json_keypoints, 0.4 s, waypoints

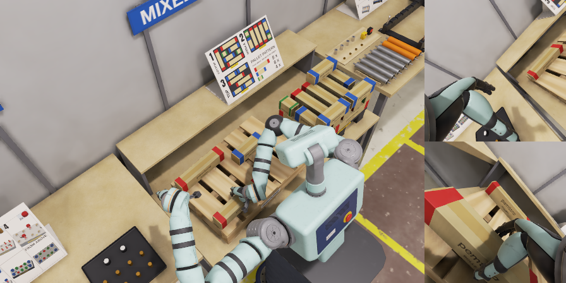R 375 92 156, 0 0 -100, 100 3 0, 74, tips 13 -5 104, 18 82 105, 4 83 105. L 397 399 495, 0 0 -100, -100 0 0, 81, tips 13 10 103, 18 -89 104, 3 -90 105. Base. Camera -233 619 1674, 50 -35 -80, -67 -74 -9
{"right": {"points": [375.0, 92.3, 276.4, 327.8, 90.6, 156.4, 422.2, 93.6, 156.4], "thumb": [12.9, -4.6, 104.2], "index": [17.7, 82.2, 105.1], "middle": [3.5, 82.8, 105.0]}, "left": {"points": [396.8, 399.0, 615.1, 346.3, 399.2, 495.2, 446.9, 399.3, 495.0], "thumb": [12.7, 10.3, 103.3], "index": [17.8, -89.1, 104.3], "middle": [3.4, -89.5, 105.2]}, "base": [0.0, 0.0, 0.000]}

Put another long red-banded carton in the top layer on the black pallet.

{"right": {"points": [374.7, 92.3, 271.5, 331.4, 90.8, 151.5, 418.0, 93.5, 151.5], "thumb": [12.9, 2.4, 104.2], "index": [17.7, 76.2, 105.1], "middle": [3.5, 76.8, 105.0]}, "left": {"points": [396.5, 399.4, 615.1, 346.1, 399.6, 495.1, 446.7, 399.7, 495.0]}}
